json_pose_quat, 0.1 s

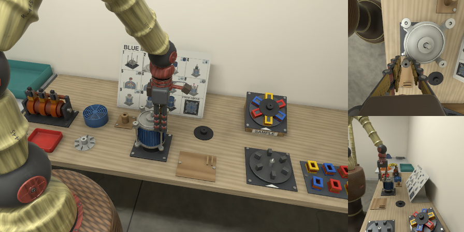R 495 -36 981, 0 0 -100, 91 42 0, 26. Base. Camera -72 -399 1614, 66 36 -66, 51 -86 4
{"arm": {"position": [0.495, -0.036, 0.981], "rotation": [0.001, -0.541, -0.841, 0.000], "gripper": 0.026}, "base": [0.000, 0.000, 0.000]}

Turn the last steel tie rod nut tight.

{"arm": {"position": [0.495, -0.036, 0.982], "rotation": [-0.003, -0.313, -0.950, 0.000]}}
